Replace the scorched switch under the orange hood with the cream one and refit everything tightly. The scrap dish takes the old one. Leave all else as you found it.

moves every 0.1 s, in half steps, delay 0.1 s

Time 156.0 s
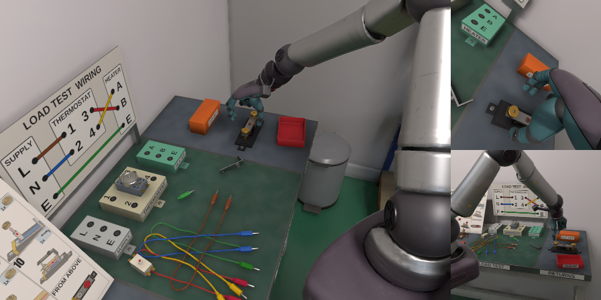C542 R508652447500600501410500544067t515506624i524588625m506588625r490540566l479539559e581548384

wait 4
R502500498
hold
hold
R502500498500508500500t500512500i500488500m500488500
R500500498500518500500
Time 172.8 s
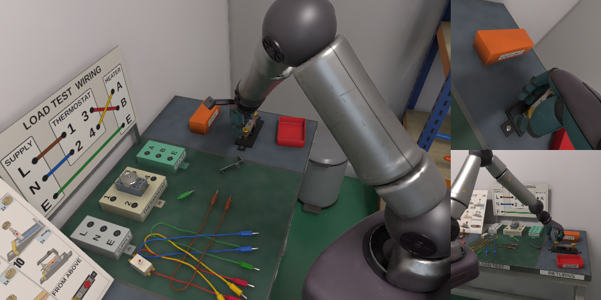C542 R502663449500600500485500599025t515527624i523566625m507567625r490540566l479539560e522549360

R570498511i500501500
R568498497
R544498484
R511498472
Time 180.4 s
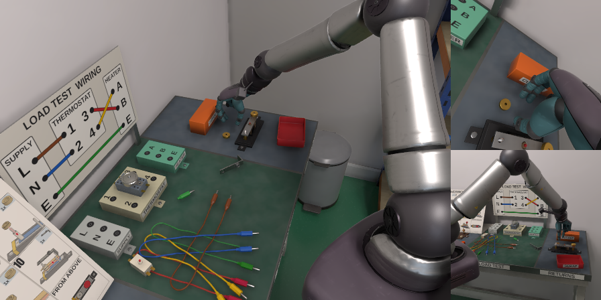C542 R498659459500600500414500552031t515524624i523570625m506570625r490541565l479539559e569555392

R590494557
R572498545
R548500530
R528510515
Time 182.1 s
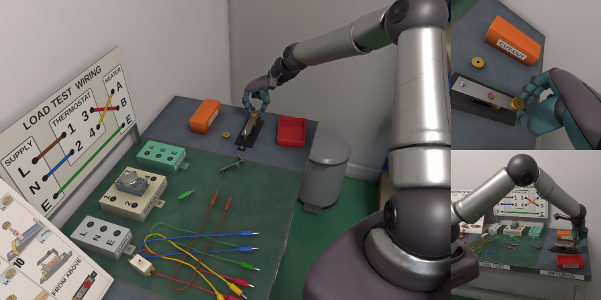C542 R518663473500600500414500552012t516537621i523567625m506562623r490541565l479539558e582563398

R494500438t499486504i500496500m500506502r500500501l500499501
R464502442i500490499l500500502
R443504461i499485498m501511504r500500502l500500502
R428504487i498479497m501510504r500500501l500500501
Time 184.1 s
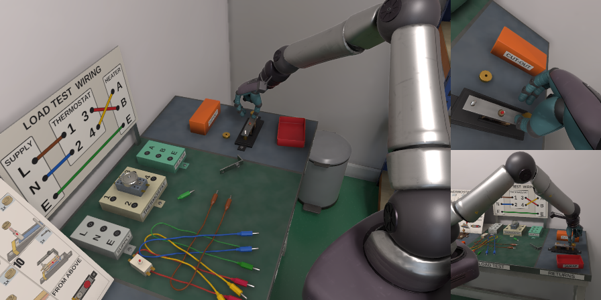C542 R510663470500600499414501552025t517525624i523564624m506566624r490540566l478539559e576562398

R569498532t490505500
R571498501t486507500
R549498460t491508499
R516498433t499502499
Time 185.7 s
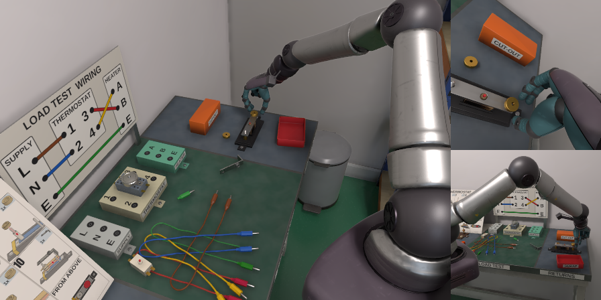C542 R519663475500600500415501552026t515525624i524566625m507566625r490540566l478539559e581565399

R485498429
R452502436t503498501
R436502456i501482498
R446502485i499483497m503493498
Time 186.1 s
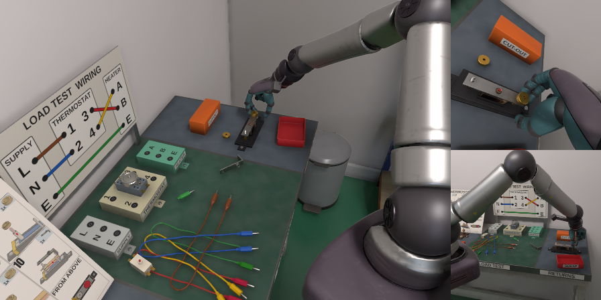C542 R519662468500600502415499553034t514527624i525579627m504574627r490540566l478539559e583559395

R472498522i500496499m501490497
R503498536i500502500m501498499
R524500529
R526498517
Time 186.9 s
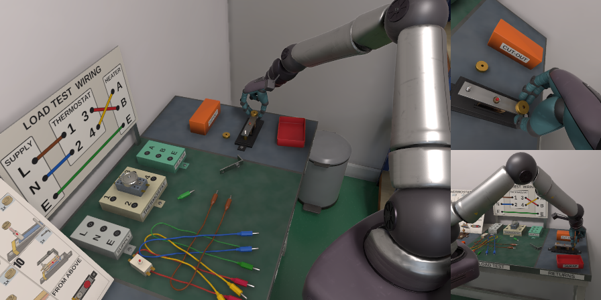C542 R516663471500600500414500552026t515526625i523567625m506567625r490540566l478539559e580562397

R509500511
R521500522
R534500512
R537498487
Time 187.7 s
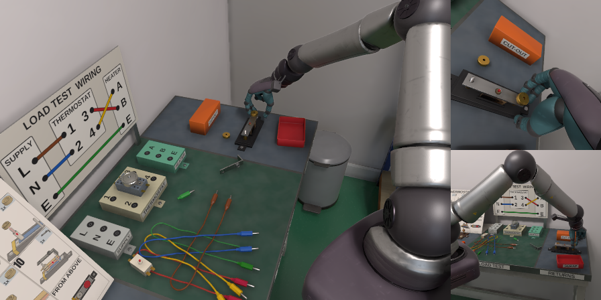C542 R519662469500600501415499553035t515526625i525579627m504574626r490540566l478539559e584561395

R443502495i499486498m502488498
R458498536i500499500m501490498
R487500560i500503500m500498499
R516500564m500501500
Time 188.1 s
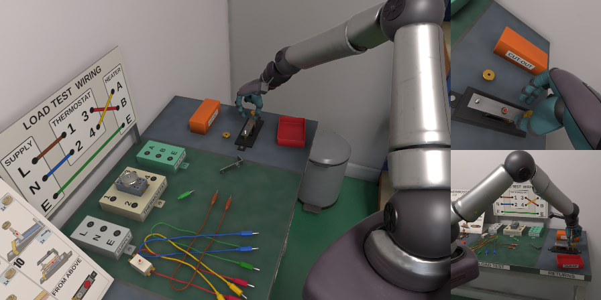C542 R511663468500600500414501552023t515526625i524563625m506565625r490540566l478539559e578561396

R547498551i500502500
R565498534t491506499
R555498505t488512498
R528498468t496506498i500501500
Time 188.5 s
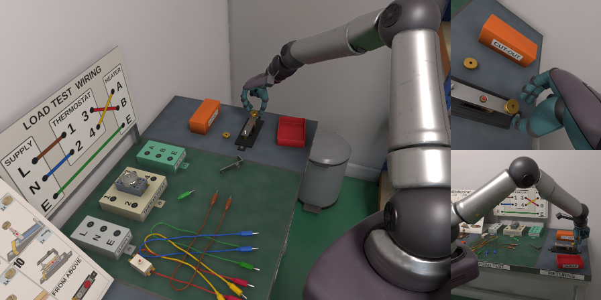C542 R518663476500600500415501552026t515525625i524566625m506567625r490540566l478539559e579565399

R497496444t500501499
R476498435t502499500
R458500439i500496500
R456500457i500492499
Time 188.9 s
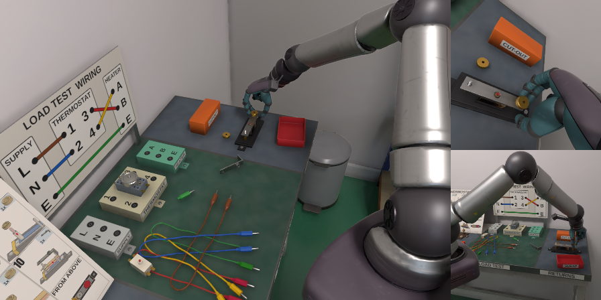C542 R517663469500600500415500552028t514528624i524571626m506571626r490540566l478539559e582561396

R468500490i500497500m500494499
R483500522i500499500
R506500550i500501500m500499500
R526500561m500501500
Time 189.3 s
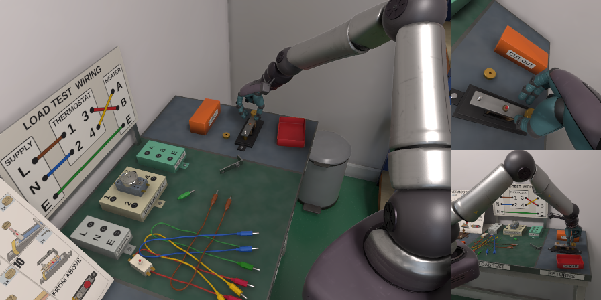C542 R512663468500600500414500552024t515527624i524566625m506566625r490540566l478539559e579560396

R541498553m500501500
R545496537
R534498502
R519498471
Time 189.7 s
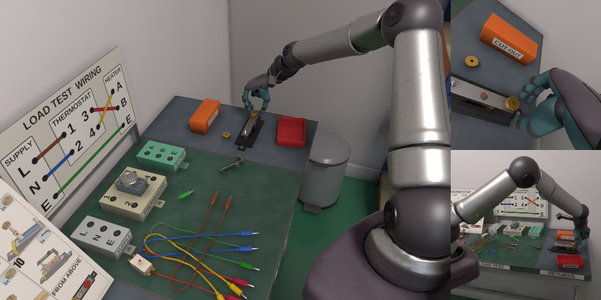C542 R517663475500600500414501552026t515526624i524567625m506567625r490540566l478539559e580565399

R493498446
R474498435
R460500439
R459500459i499493499
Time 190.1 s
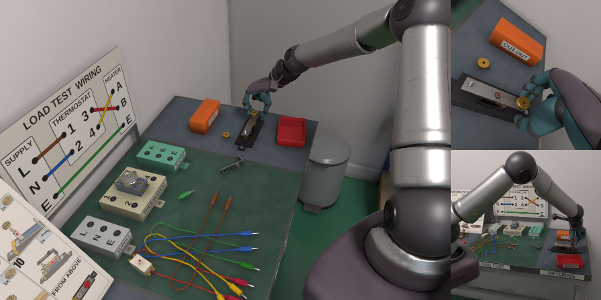C542 R517663469500600500415500552029t515527624i524570626m506572626r490540566l478539559e582561396

R468500490i500498499m500494498
R483498524i500499500m500497499
R506498550i500501500m500499500
R526500561
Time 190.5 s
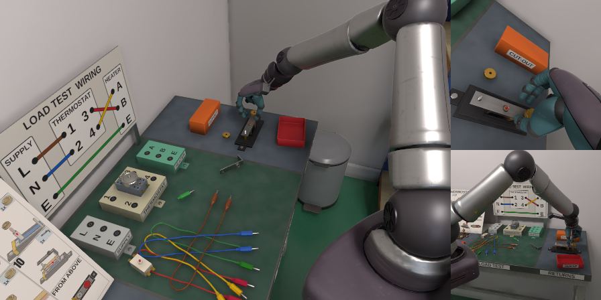C542 R512663468500600500414500552024t515527624i524566625m506566625r490540566l478539559e579560396

R541498553m500501500
R543498537
R534498502
R519498471
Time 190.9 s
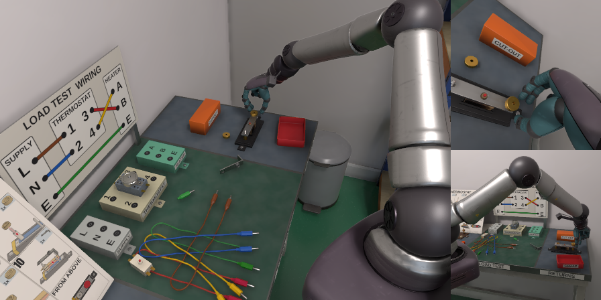C542 R517663476500600500414501552026t515526624i524567625m506567625r490540566l478539559e580565399

R495498446
R474498435
R458500439
R458500457i500493499
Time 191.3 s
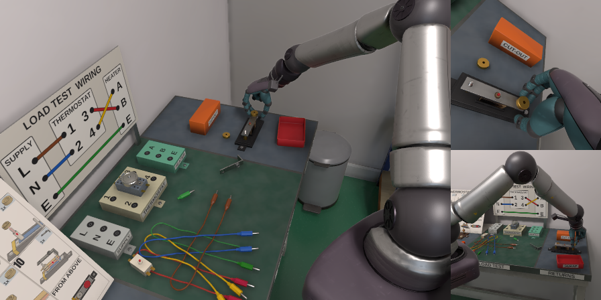C542 R517663469500600500415500552029t515527624i524570626m506572626r490540566l478539559e582561396

R469500492i500498500m500494499
R483498522
R506498533i500501500m500499500
R526498529
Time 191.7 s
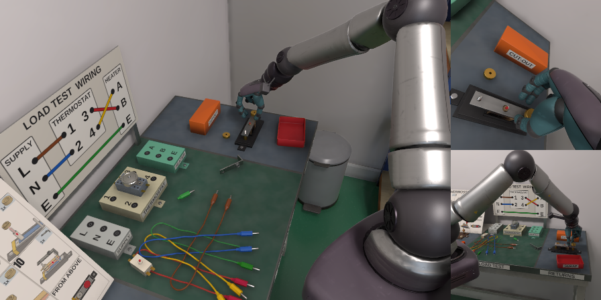C542 R512663467500600500414500552025t515527624i524566625m506567625r490540566l478539559e579560396

R528496517
hold
hold
hold
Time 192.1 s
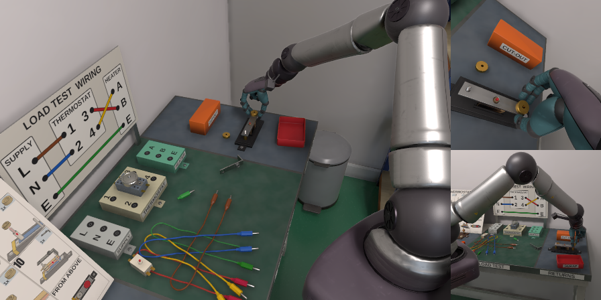C542 R516663470500600500414500552025t515527624i524567625m506567625r490540566l478539559e580562397

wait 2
Rt500504500i500496500m500496500
hold
Ri500496500m500495500
Rt500499500i500496500m501500500
Ri500495500m500501500
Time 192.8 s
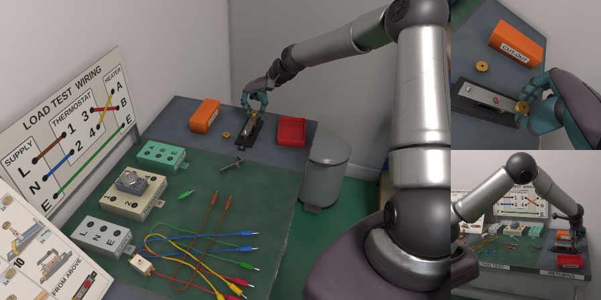C542 R516663470500600500414500552019t515529624i524564625m506563625r490540566l478539559e580562397

Rt500504499i499499499m500497499
Rt501512497i499496498m499493498r500501498l501500498
Rm500494498r500500497
Rt501512497i499495499m500494498l501501497
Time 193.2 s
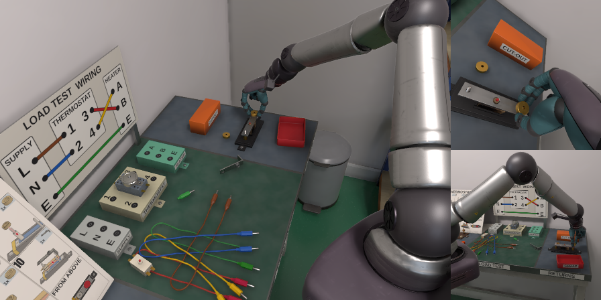C542 R516663470500600500414500552017t515530624i524562625m506563625r490540565l479539559e580562397

Ri499494499r500500497
Ri499493498m500493497r500500497l500500498
Rt500512497r500500497l500500498
Ri499494498r500500497l500500498
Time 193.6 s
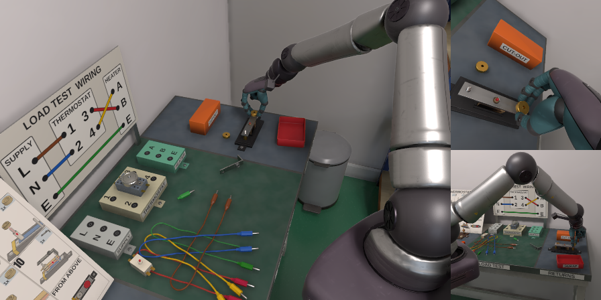C542 R516663470500600500414500552016t516531624i524562625m506562625r490540562l479540556e580562397

hold
Rr500501497l500501498
R502494498
R502490498
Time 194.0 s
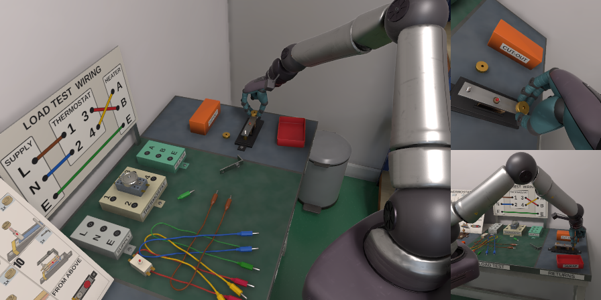C542 R516663470500600500414500552016t515531624i524561625m507562625r491540559l479540554e580562397

R500488498r499501499l500501498
R500488498
R498482500
R494478501500498500500r500501499
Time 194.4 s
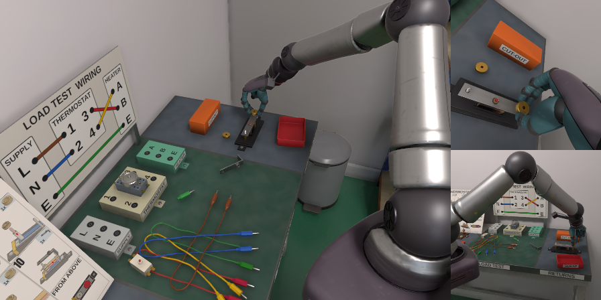C542 R516661470500600500414500552016t515531624i524561625m507562625r490542557l478541551e580561396

R477482507500492500500
R457494511500486500500
R434518520500478500500
R424540524500476500500
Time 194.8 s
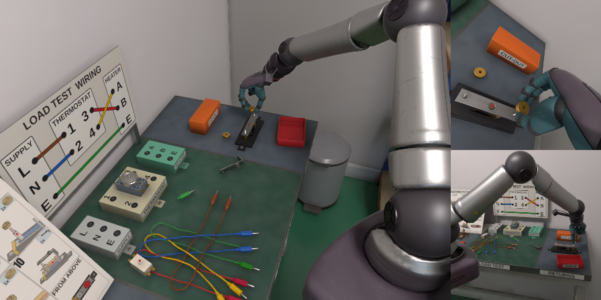C542 R512659472500600500413500549016t515531624i524561625m507562625r490542556l478542551e579562397

R434558520500478502500
R455564514502486502500t502514495r500501500
R478554505502492502500t502516495i499493498m499492497
R492538501
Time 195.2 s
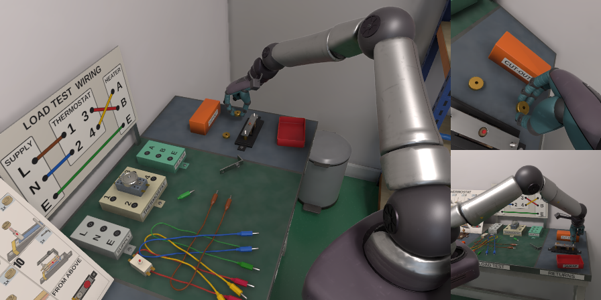C542 R501667475500600500407500537016t515531624i524562625m507562625r490543556l478542551e572573404

R498520498
Rt501513496i499494498m500493497
R502502498t501512496
hold
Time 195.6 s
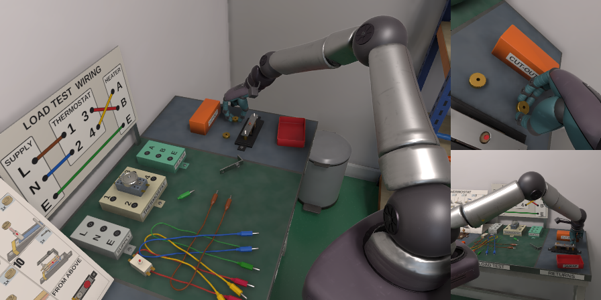C542 R500672476500600500407500536015t515532624i524562625m506562625r490543556l478542551e572577406

hold
Rt500506498i499497499m500497499
Rt500501500i500501500m500500501
Rt500498500i500503500m500502500
Rt500496500i500504500m500504500
Rt500494500i500507500m500507499r500499502l500499501
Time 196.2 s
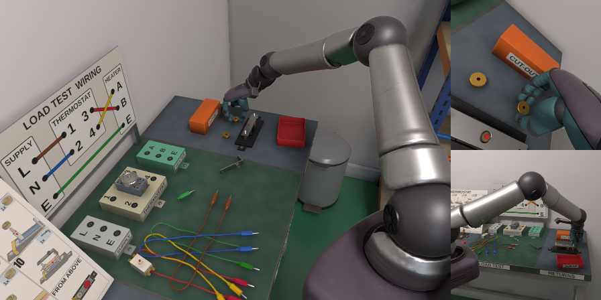C542 R500672476500600500407500536019t515529624i524564625m506564625r490543556l478542551e572577406

Rm500506500r500500504l501497503
Rr500499504l500498505
hold
R500490498r500497504l500500502
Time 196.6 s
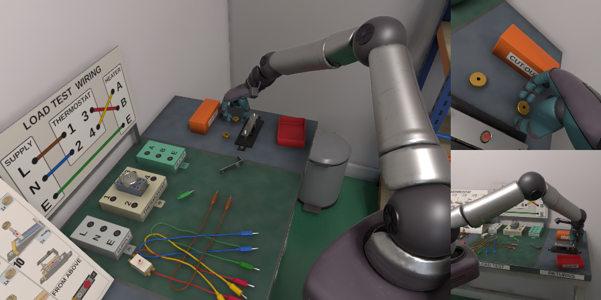C542 R500672476500600500407500536031t515524624i524570625m506570625r490543560l479539554e572577406

R500478498r500498504l501500502
R503456494r500499505
R508434487r500500502l500500502
R522426469r500500502l500500502e514434466
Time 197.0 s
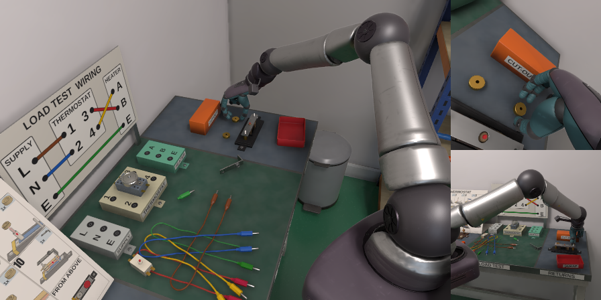C542 R500668475500600500407500536031t515524624i524570625m506570625r490540565l479539557e572575405

R539436445e531424456
R551458425l500500502e544428452
R554478421e551442455
R544492436e542462466
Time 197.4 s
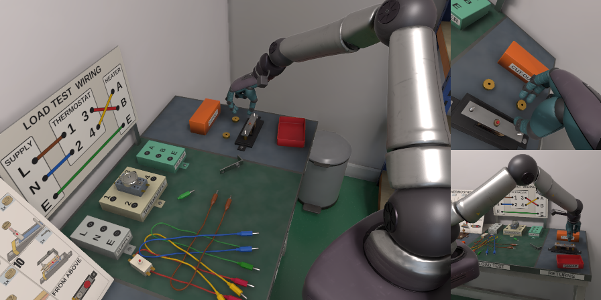C542 R507659466500600501407500536031t515524624i524570625m506570625r490540566l478539559e577563398

R527502458e526480483
R514516480e512500498
R505532491e503516512
R501542496e500524518
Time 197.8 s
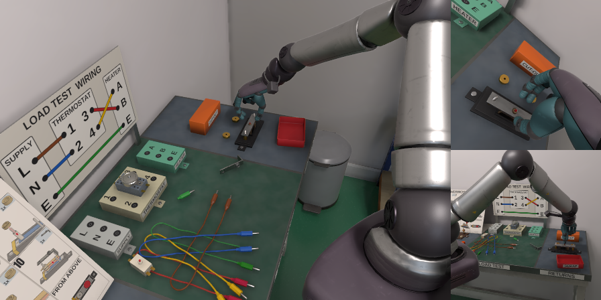C542 R511660460500600500407500536031t515524624i524570625m506570625r490540566l478539560e582558394

R502538498e500522518
R500526498e500516512
Re499510506
R500504498
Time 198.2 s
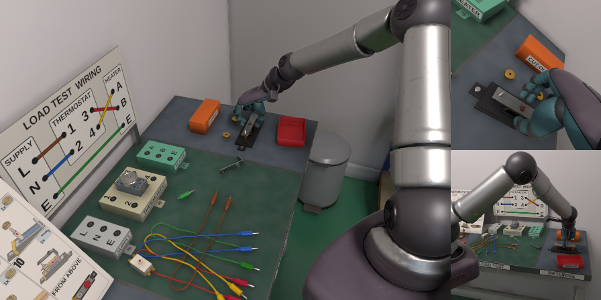C542 R511665460500600500407500536031t515524624i524570625m506570625r490540566l478539560e583562397

hold
hold
Rt500504500i500496500m500495500
hold
Ri500496500m500495500
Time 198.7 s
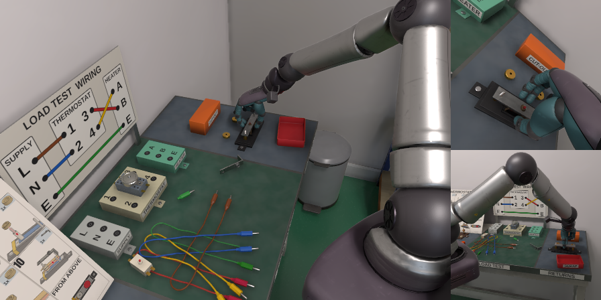C542 R511666460500600500407500536030t515524624i524569625m506569625r490540566l478539560e583562397

Rt500503500i499496500m500495500
Rt500503500i500496500m501500500
R502498498500500498500t500503500i500496500
Rt500499500i499500500m500498499
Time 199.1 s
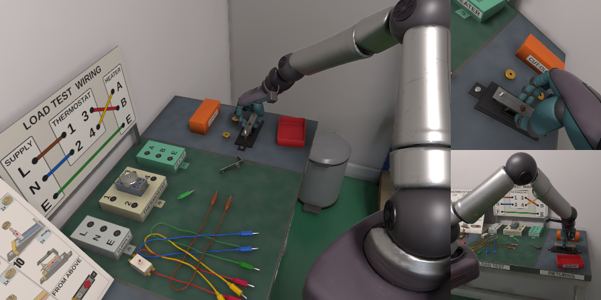C542 R511666460500600500407500536021t515529624i524564625m507565626r490540566l478539560e583562397

Rt500505499i499497499m499494498r500500499l501500499
Rt500506499r500500497l501500497
Ri500496499
Rr500500497
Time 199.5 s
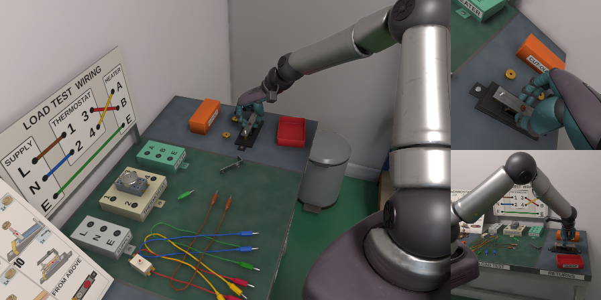C542 R511666460501600500407501536019t515530624i524564625m506564625r490540564l479539558e582562397

Rt501506498i499495499m500495499r500501498l500501498
Rt501507498r500501498
Rt501508497i499494498m500494498r500501498l500501498
Rt501509497m500493497r500501497l500501498
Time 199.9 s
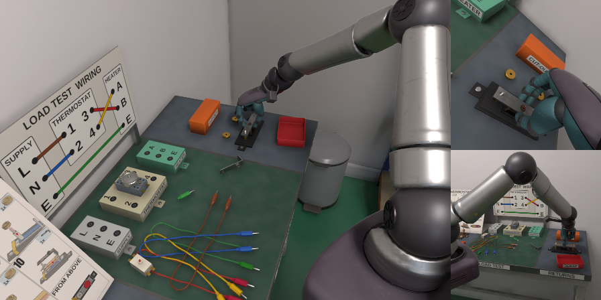C542 R511666460501600500407500536018t515531624i523564625m506564625r490541562l479540556e582562397

Rt501510497i499493498l500500498
Rt501511497m500492497r499501498l500501498
R502498498t501512497i499493498r499501498
R502488498
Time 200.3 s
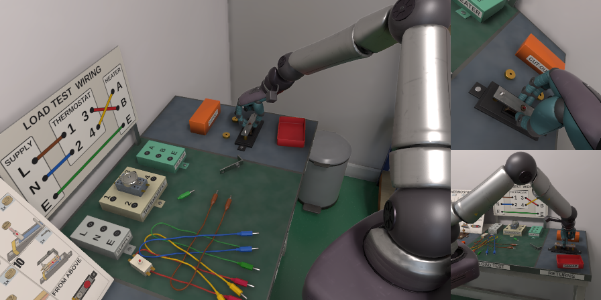C542 R511666460501600500407500536017t515531623i523563625m507563625r490542559l478541553e582562397

R502476498t501513496i499492498m499491497r500501498l500500498
R500462498
R496456501t501515496i499492498m499491497r500501498
R482464504
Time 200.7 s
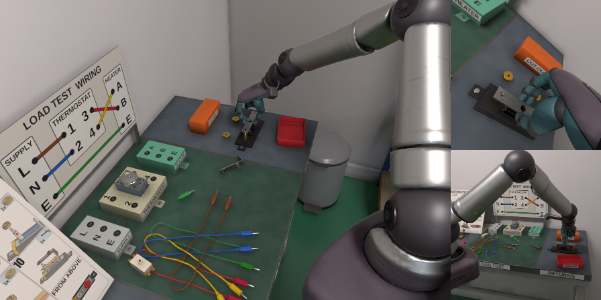C542 R511662460501600500407501536017t515531624i523563625m506563625r490543557l478541551e582560395

R465480512498498500500
R440504522
R425526528496496502500
R429546525498496502500
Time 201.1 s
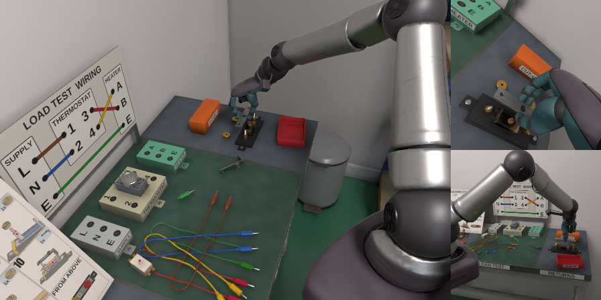C542 R505659462501600499406501535017t515531624i523563625m506562625r490543556l478541551e578560396

R448558517
R473554509500498500500
R490540503
R498522500
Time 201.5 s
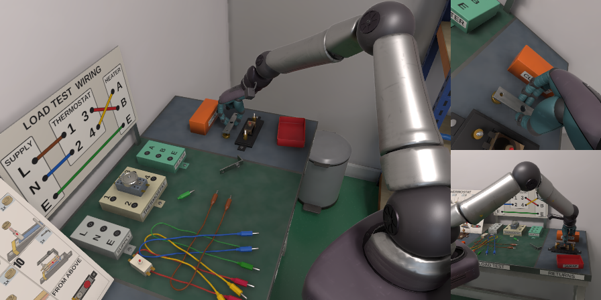C542 R496668465500600498406501533017t515531624i523563625m506562625r490543556l478541551e571569402

hold
hold
hold
Rt501509498i500496499m500495498
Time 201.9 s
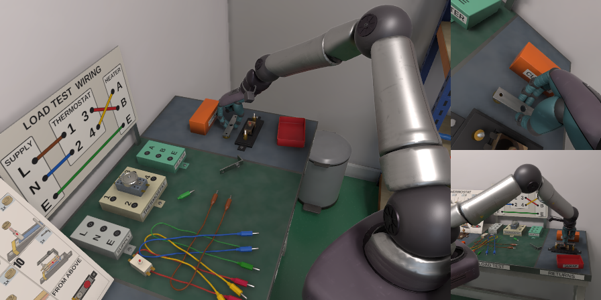C542 R496671466500600498406501533017t515531624i523563625m506562625r490543556l478541551e570571403

Rt500502500i500499500m500499500
Rt500498500i500502500m500502500
Rt500497500i500504500m500504500
Rt500494500i500507500m500508500r500499501l500499501
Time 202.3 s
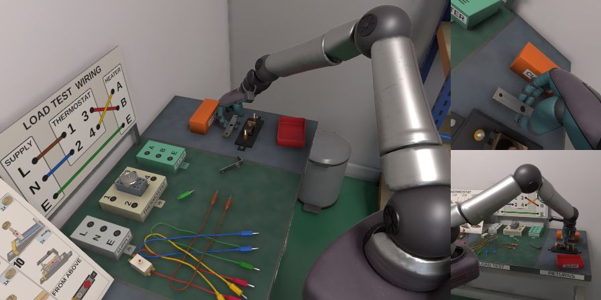C542 R496671466500600498406501533020t515528624i523564625m506564626r490543556l478541551e570571403

Rt500494500i500506500m500507500r500500503l501498503
Rt500496500r500498506l501498505
Rm500501500r500499503
R500494498r500497504
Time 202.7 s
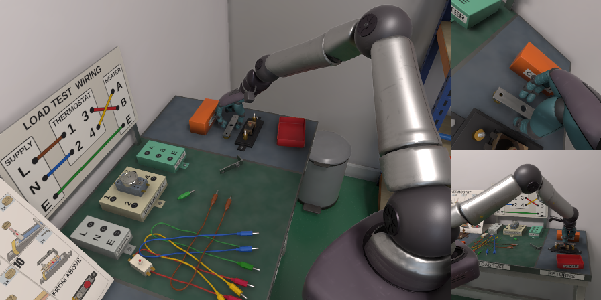C542 R496671466500600498406501533033t515523624i524570625m506571625r490542560l479539555e570571403

R502484498r500498504l500500502
R505468495
R519448492l500500502
R536438485502502500500r500501502
